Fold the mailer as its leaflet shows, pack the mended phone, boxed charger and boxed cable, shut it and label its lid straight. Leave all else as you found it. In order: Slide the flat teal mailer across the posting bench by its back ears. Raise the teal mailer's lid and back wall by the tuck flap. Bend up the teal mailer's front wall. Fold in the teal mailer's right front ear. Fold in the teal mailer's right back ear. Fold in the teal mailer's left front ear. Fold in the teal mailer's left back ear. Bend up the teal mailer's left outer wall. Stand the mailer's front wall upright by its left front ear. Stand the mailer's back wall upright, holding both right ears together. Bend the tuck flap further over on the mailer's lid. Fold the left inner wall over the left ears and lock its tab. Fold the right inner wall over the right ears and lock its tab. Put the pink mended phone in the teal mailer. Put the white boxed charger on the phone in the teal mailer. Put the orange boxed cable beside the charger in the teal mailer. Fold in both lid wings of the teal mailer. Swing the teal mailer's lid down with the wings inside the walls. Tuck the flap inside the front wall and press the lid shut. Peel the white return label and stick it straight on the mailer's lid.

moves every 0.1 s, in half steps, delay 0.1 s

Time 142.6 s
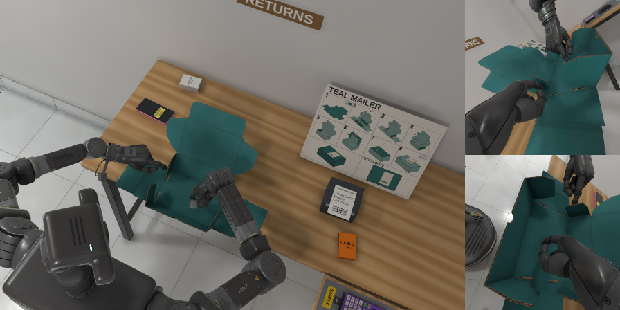C558 R501856417525594477432534565000t533578595i528609621m505540564r490538559l478538555e540805344 L450858453538592504408538489000t532422595i528391621m505460564r490462559l478462554e348801408

Ri498496502 L570518499500484504500
L552520510499486502500
L493502505500500500500i501499499
Ri498496501 L433480500501516498500
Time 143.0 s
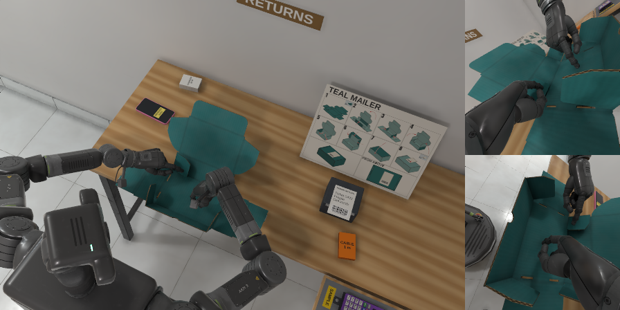C558 R501856417525594477432534565000t533578595i528609622m505540564r490538559l478538555e540805344 L461861452536593507409537480000t532422595i529389622m505460564r490462559l478462554e356801413

Ri498497501 L399480515501526494500
L399490527500526493500i499500500e462510471
L404492514499522495500i499501500e460496477
L418484487499512502500
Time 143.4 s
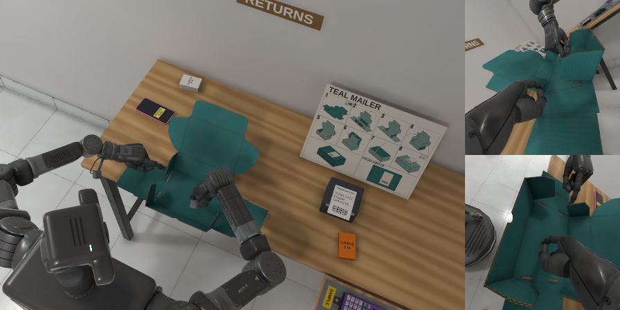C558 R501856417525594477432534565000t533578595i528609621m505540564r490538559l478538555e540805344 L442858455540592502408540495000t532422595i529389621m505460564r490462559l478462554e347802407

L438476468498496515500
L456470460498480524500
L468466460496472527500
Ri499498501 L470470457496470527500
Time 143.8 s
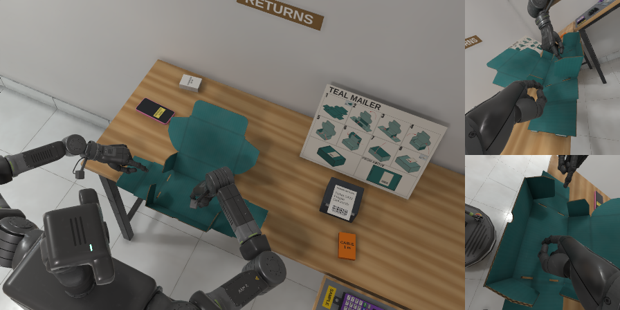C558 R501856417525594477432534565000t533578595i528609621m505540564r490538559l478538555e540805344 L430854449530596502405530489000t532422595i529390621m505460564r490462559l478462554e336793404

L466478450496472523500
L464492439497474517500
L460512426498476511500
L458528413499480506500
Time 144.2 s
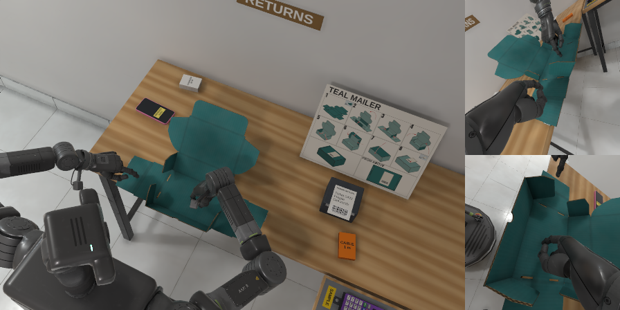C558 R501856417525594477432534565000t533578595i529610621m505540564r490538559l478538555e540805344 L422851438515599505406515471000t532422595i529390621m505460564r490462559l478462554e327780400

L460534410498482503500
L464534414499484502500
L467534418500484500500
L467534421500486500500
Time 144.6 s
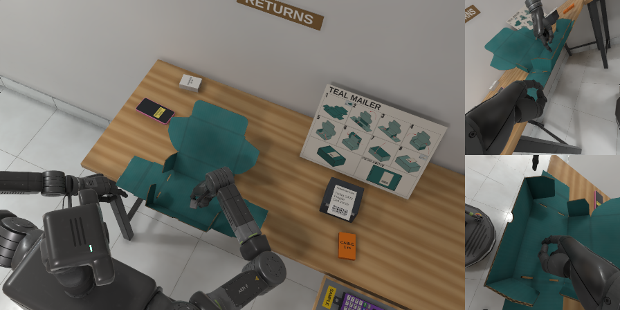C558 R501856417525594477432534565000t533578595i529610621m505540564r490538559l478538555e540805344 L413858420512599506410513460000t532422595i529390621m505460564r490462559l478462554e320776392

L471528430498488499500
L485516459500492500500
L496504486500496500500
L502500501
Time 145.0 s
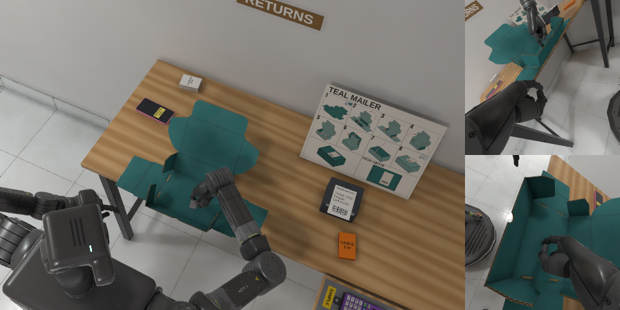C558 R501856416525594477432534565000t533578595i528610621m505540564r490538559l478538555e540805344 L408862409512599507413514453000t532422595i529390621m505460564r490462559l478462554e317775387

R507514495494500494500
hold
hold
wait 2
Ri500497501 Le494506490
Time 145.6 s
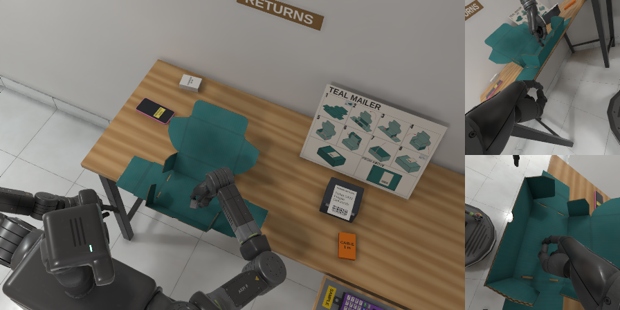C558 R501856417525594477432534565000t533578595i528610621m505540564r490538559l478538555e540805344 L408862409512599506413514453000t532422595i529390621m505460564r490462559l478462554e317775387

Le494514483
Le492514482
Ri499497501 Le496516484
Le493518480
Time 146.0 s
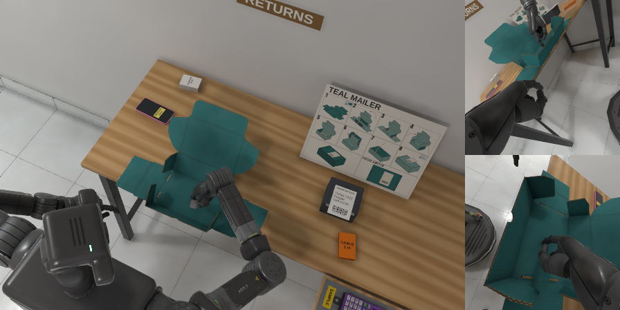C558 R501856417525594477432534565000t533578595i529610621m505540564r490538559l478538555e540805344 L408862409512599506413514453000t532422595i529390621m505460564r490462559l478462554e316777385

Le492520474
Le492524470
Le493526468
Le493532464
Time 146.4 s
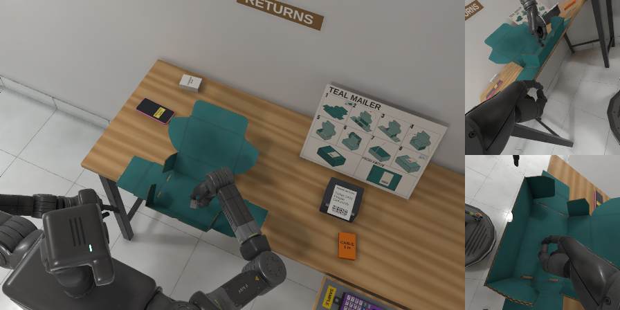C558 R501856417525594477432534565000t533578595i529610621m505540564r490538559l478538555e540805344 L408862409512599506413514453000t532422595i529390621m505460564r490462559l478462554e314780380

Le495536460
Le494538455
Le499544451
Le502548445
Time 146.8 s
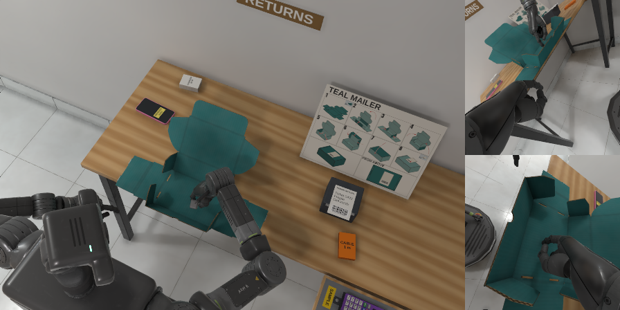C558 R501856417525594477432534565000t533578595i529610621m505540564r490538559l478538555e540805344 L408862409512599506413514453000t532422595i529390621m505460564r490462559l478462554e313787372

Le507554440
Ri500497502 Le514560436
Le521566431
Le522554443
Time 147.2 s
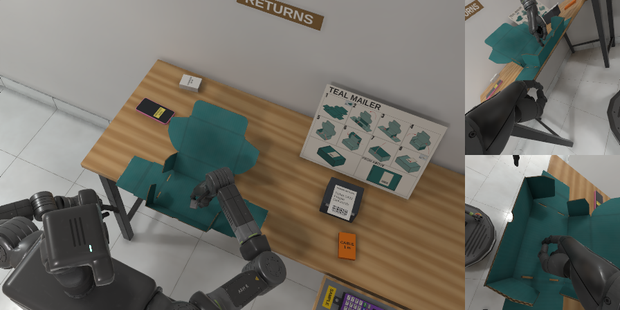C558 R501856417525594477432534565000t533578595i529610622m505540564r490538559l478538555e540805344 L408862409512599506413514453000t532422595i529390621m505460564r490462559l478462554e315798361

hold
R505514496i500496501
hold
hold
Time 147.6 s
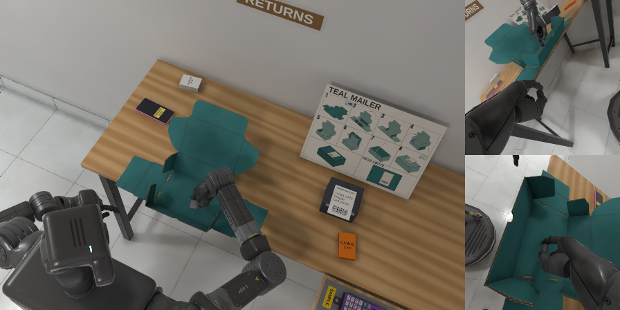C558 R501856417525594477432534565000t533578595i529610622m505540564r490538559l478538555e540805344 L408862409512599506413514453000t532422595i529390621m505460564r490462559l478462554e318805353

Ri500498500
Ri500497501 Lt501500500i500499500
Ri500497501 Lt508496499i500491496m500502512r500501503l500500501
Lt517489495i499482491m500488545r499500528l500503510
Lt520482488i498472480m499437561r496466559l495489540
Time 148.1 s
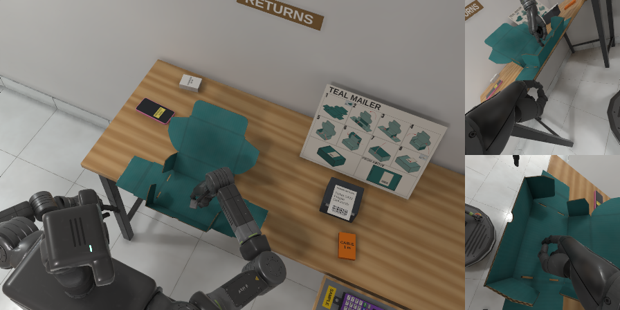C558 R501856417525594477432534565000t533578595i529610621m505540564r490538559l478538555e540805344 L408862409512599506413514453000t537420595i529385619m505462570r490463561l478462555e318805354

Lt515479481m499390528r493408546l484446548
Lt507483483i498488489r493397513l478417521
Lt503491488i499493493r496430486l485429495
Lt499495494m500487490r499476485l493462481
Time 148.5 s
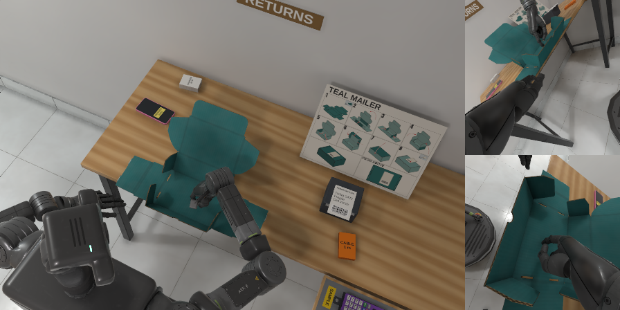C558 R501856417525594477432534565000t533578595i529610621m505540564r490538559l478538555e540805344 L408862409512599506413514453024t556398576i527360601m504358612r483372612l460400601e318805354

Lt499500500m500492493r500491491l502490492
L507508500501496498500t499500501m500494494r500493493l502495495
L518532497506482494500r500495495
Ri499497501 L529552494508470491500r500497498
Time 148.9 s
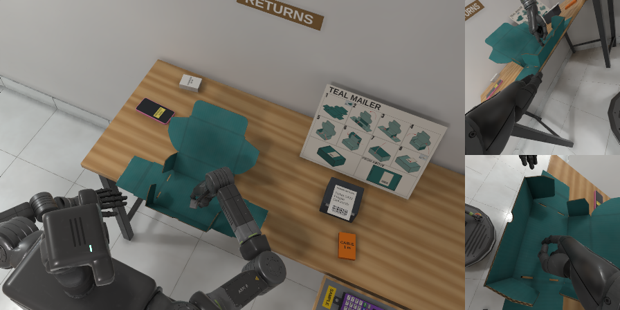C558 R501856417525594477432534565000t533578595i529610621m505540564r490538559l478538555e540805344 L409864409513599507414515451029t555396574i526356597m504347603r483357599l460379587e318805353

L536562491509464489500
L536560493509464489500
L534552501510468492500r500500499
Ri500497501 L531540514506476494500r500499498
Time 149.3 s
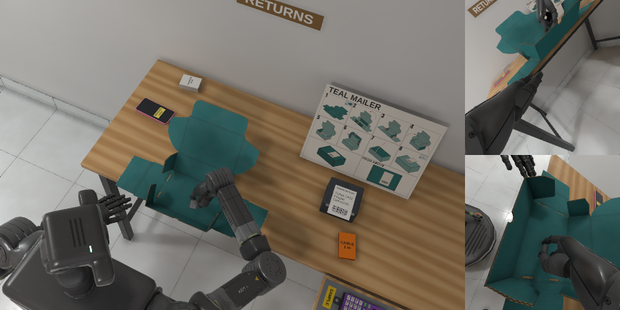C558 R501856416525594477432534565000t533578595i528610621m505540564r490538559l478538555e540805344 L415876408518597517430524433030t556396574i526356597m504347602r483355597l460378585e333822333

L529520533504488498500
L521498543r500499498
Ri500496502 L506472538495502504500
L491450527492510507500e474496552
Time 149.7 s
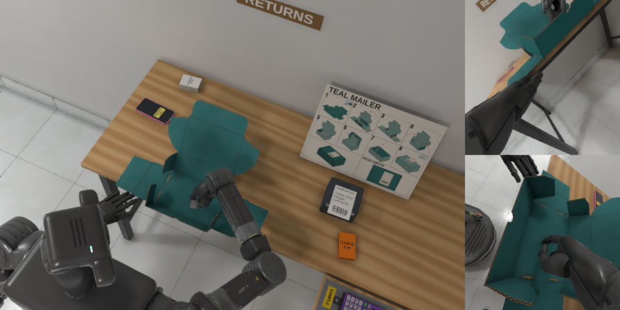C558 R501856416525594477432534565000t533578595i529610621m505540564r490538559l478538555e540805344 L420879414518596520436527428030t556396574i526356597m504347602r483357600l460378585e345830329

L480434526494520506500e441472574
L477432524497530505500e417448595
Ri500496501 L480436526499536502500i500501501m499498498e411428608
L490446524499540497500i500499498m500498498e424422606
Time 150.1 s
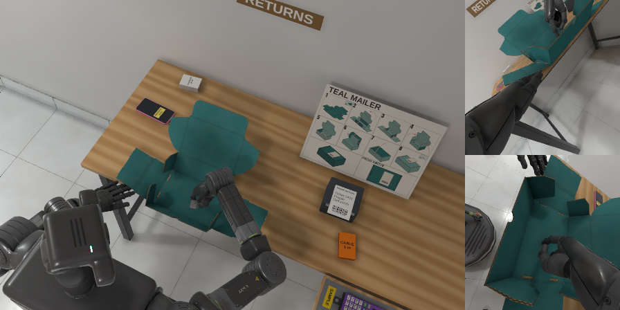C558 R501856417525594477432534565000t533578595i529610621m505540564r490538559l478538555e540805344 L416867418516598514424521438029t556396574i526358599m504348603r483358601l460378585e335825342

L499454525500540496500m500498498e440420604
L507460523501540494500e457424598
L515464522501540494500m500498497e475434590
L522470522502538492500e495454576
